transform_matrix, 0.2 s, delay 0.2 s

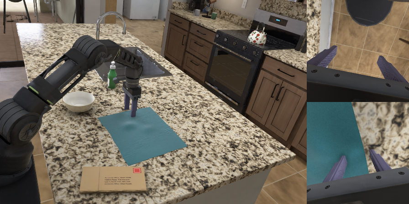R 344 -698 13, -2 0 -100, 100 6 -2, 63. L 387 -59 214, 0 0 -100, 0 100 0, 110. Camera -646 -221 697, 74 -46 -49, -46 -88 13
right matrix: -0.058 0.998 -0.022 0.344 0.998 0.058 -0.003 -0.698 -0.001 -0.022 -1.000 0.013; gripper: 0.063
left matrix: -1.000 0.001 -0.002 0.387 0.001 1.000 0.001 -0.059 0.002 0.001 -1.000 0.214; gripper: 0.110

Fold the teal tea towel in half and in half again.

right matrix: -0.059 0.998 -0.026 0.335 0.998 0.059 0.003 -0.698 0.005 -0.026 -1.000 0.012; gripper: 0.046
left matrix: -1.000 0.001 -0.001 0.387 0.001 1.000 0.001 -0.059 0.001 0.001 -1.000 0.214
